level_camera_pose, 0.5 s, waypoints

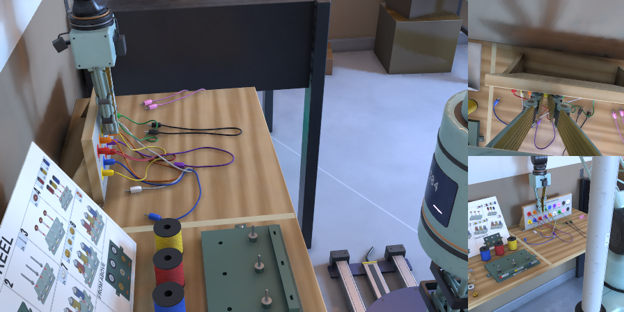R -300 632 1092, 1 100 0, -11 0 99, 12. Base. Camera 766, -1 56 83, 100 2 0
R425658523501600500489500599012 B500500500

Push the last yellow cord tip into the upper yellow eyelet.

R425658523500600501489500599027
